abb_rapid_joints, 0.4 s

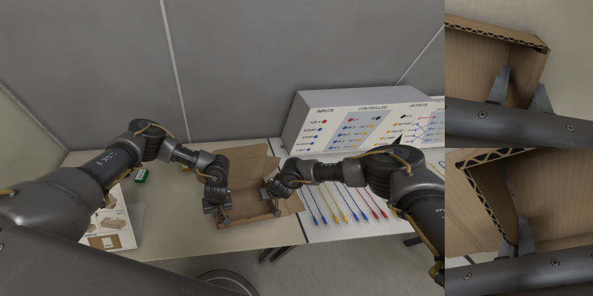R joints 75 11 -124 83 -41 -22 -43, 525 -97 797, 24 10 -97, -40 92 0, 3. L joints 69 14 -111 99 -67 -24 19, 392 102 816, 0 0 -100, -41 91 0, 26. Torso joints 849. Base. Camera 124 18 1544, 65 16 -74, 23 -97 0
T_ROB_R: MoveAbsJ [75.0,11.0,-124.4,83.1,-41.2,-21.6,-43.2], vmax, fine, tool0;
T_ROB_R: g_MoveTo 2.5;
T_ROB_L: MoveAbsJ [68.8,13.5,-111.0,99.3,-67.2,-24.3,18.7], vmax, fine, tool0;
T_ROB_L: g_MoveTo 26.1;
Set_torso [849.2];
Set_base [0.0,0.0,0.0];

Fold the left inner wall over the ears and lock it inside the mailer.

T_ROB_R: MoveAbsJ [74.2,10.5,-124.7,81.6,-40.6,-21.1,-43.9], vmax, fine, tool0;
T_ROB_R: g_MoveTo 0.1;
T_ROB_L: MoveAbsJ [68.4,14.6,-111.2,99.7,-66.7,-24.5,17.8], vmax, fine, tool0;
T_ROB_L: g_MoveTo 13.5;
Set_torso [848.4];
Set_base [0.1,0.0,0.0];
